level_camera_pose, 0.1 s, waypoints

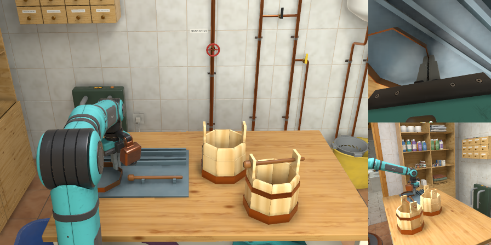R -259 791 1200, 0 100 0, 72 0 70, 2. Camera 829, -1 46 89, 100 2 0
R435698550500600500572500570002

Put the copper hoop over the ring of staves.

R451677553500600500561500579000
